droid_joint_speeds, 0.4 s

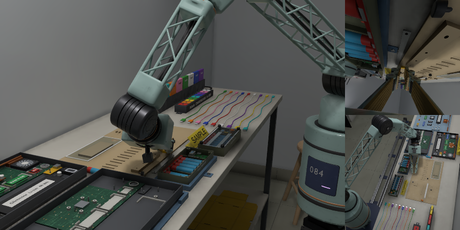R joints 4 55 89 -35 87 -23, 668 -242 852, -67 -52 -53, 61 -79 0, 14. Torso joints 15. Base. Camera 1403 696 1299, -61 -74 -28, -78 63 2

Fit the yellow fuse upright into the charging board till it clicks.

[0.02, -0.04, 0.01, 0.03, -0.04, -0.06, 0.96, 0.000, 0.000, 0.000, 0.000]
